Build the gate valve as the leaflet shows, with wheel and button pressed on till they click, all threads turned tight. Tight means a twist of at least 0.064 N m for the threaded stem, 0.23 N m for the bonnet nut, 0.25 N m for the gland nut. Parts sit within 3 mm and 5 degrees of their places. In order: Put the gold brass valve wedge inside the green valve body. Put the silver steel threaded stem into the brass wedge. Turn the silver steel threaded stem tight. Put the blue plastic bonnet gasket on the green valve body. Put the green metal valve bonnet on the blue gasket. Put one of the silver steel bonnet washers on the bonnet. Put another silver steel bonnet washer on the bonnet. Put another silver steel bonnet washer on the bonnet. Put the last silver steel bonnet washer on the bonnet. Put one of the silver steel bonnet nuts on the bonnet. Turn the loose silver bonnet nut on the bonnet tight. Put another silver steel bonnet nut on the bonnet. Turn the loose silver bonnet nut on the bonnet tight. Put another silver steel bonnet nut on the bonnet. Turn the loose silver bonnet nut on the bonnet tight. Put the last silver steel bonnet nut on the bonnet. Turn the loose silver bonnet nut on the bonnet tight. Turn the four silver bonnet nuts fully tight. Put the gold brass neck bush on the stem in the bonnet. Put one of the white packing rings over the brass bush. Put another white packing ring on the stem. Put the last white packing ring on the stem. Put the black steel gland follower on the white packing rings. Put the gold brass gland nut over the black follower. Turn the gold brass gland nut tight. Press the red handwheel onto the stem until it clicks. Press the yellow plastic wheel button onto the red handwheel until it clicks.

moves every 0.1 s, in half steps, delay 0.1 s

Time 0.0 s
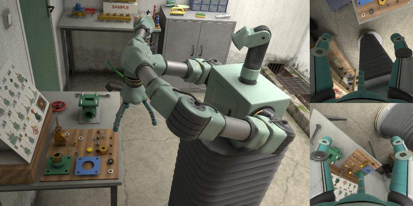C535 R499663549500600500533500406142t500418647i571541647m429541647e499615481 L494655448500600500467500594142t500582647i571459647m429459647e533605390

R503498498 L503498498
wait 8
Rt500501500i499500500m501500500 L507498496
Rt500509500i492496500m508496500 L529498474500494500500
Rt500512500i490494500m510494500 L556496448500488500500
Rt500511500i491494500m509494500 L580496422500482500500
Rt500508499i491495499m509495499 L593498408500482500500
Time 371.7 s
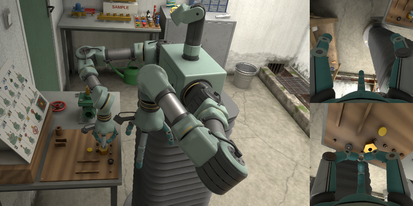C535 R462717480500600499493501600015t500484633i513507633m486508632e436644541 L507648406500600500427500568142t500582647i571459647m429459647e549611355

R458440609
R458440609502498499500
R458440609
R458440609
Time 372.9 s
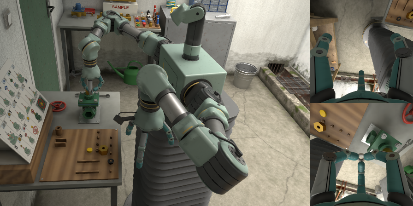C535 R438685540501600499490501600015t500484633i513507633m486508632e459619607 L507648407500600500427500568142t500582647i571459647m429459647e549611355

R462446600i492495494m508493494
R467456588
R476486567
R485510543t500506496i493495495m507494495
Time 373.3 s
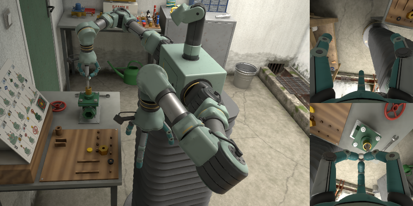C535 R432677555500600499490501599015t500484633i513507633m486508632e467618615 L508648407500600500427500568142t500582647i571459647m429459647e549611355

R493518520t500505497i495496496m505495496
R498510508
hold
hold
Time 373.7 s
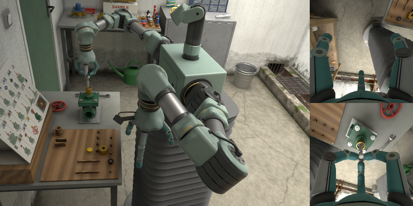C535 R430680559500600500489500599015t500484633i513507633m485507632e469620618 L507648407500600500427500568142t500582647i571459647m429459647e549611355

hold
hold
R502498499
R502498496
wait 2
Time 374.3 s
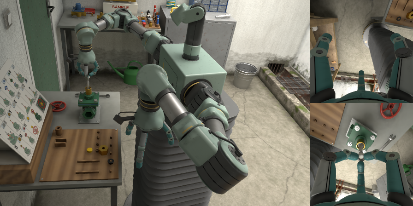C535 R430680559500600500489500599015t500484633i513507633m485507632e469620617 L507648407500600500427500568142t500582647i571459647m429459647e549611355

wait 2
R503498501
R503500501
R503504501
R503506501
R503510501
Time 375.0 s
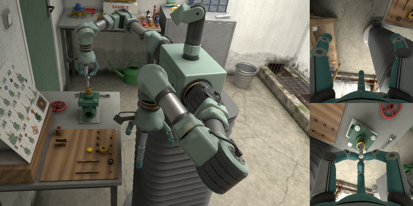C535 R430680558500600500490500599015t500484633i513507633m485507632e469620617 L507648407500600500427500568142t500582647i571459647m429459647e549611355

R502512499
R502512499
R502510499
R503510501
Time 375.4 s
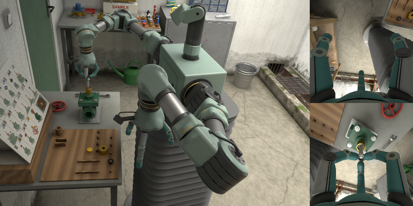C535 R430683558500600500490500599015t500484633i513507633m485507632e469621617 L507648407500600500427500568142t500582647i571459647m429459647e549611355

R503508501
hold
hold
hold
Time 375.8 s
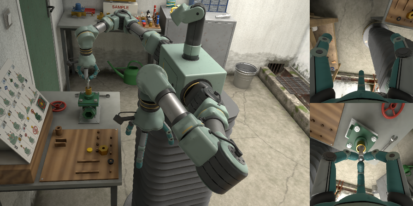C535 R430684558500600500489500599015t500484633i513507633m485507632e469622617 L507648407500600500427500568142t500582647i571459647m429459647e549611355

R503516501
R503534501
R503548501
R503548501
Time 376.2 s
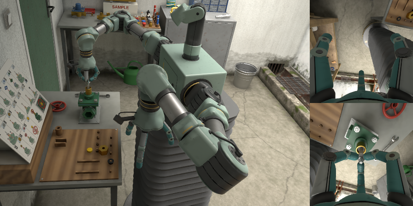C535 R430688558500600500490500599015t500484633i513507633m485507632e469623617 L507648407500600500427500568142t500582647i571459647m429459647e549611355

R502542499
R502532499
R503518501
hold
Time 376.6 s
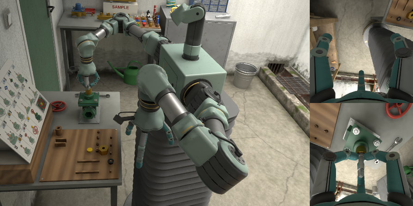C535 R430696558500600500489500599015t500484633i513507633m485507632e468626617 L507648407500600500427500568142t500582647i571459647m429459647e549611355

hold
hold
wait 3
Ri496497498m505497497
Rt500502499i499499499m502499499
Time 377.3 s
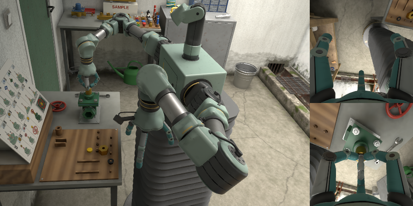C535 R430696558500600500489500599015t500484633i513507633m485507632e468626617 L507648407500600500427500568142t500582647i571459647m429459647e549611355

Rt500499500i501500500m499500500
Rt500498500i502501500m498501500
Rt500496500i503502500m497502500
Rt500496500i504502500
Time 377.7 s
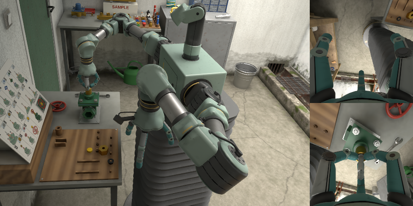C535 R430696559500600500490500599019t500482633i515507633m484507632e468626617 L507648407500600500427500568142t500582647i571459647m429459647e549611355

Ri503502500
Rt500499500m499501500
R502494499i500501500
R502464499m500501500
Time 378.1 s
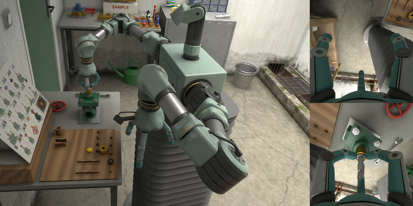C535 R430696559500600500490500599024t500480633i518509633m483509632e468626617 L507648407500600500427500568142t500582647i571459647m429459647e549611355

R503430498t500497500i502502500m498502500
R506400490500498500500t500494500i506504500m495504500
R512396477500494500500
R526438449502488499500e475460473
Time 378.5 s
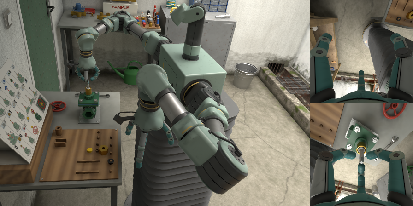C535 R430684558500600500489500599031t500476633i520512633m480511632e469623617 L507648407500600500427500568142t500582647i571459647m429459647e549611355

R541494417502484499500
R549538396502480499500
R553554390500478500500
R551556391497478499500
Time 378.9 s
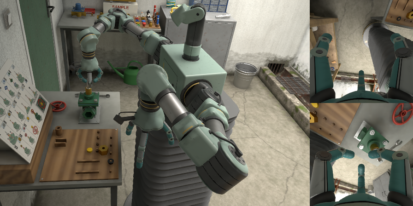C535 R438685541500600501477499597037t500474633i523513633m478513633e459618607 L507648407500600500427500568142t500582647i571459647m429459647e549611355

R554556392497478499500
R554556392497478499500
R553556390498478501500
R551556391500478500500
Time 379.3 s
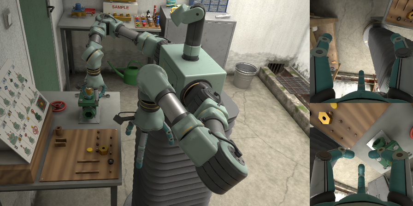C535 R446694523500600500465500594037t500474633i523513633m477513633e449621595 L507648407500600500427500568142t500582647i571459647m429459647e549611355

R551556391500478500500
R552556393500478500500
R552556393498478501500
R552556393497480499500
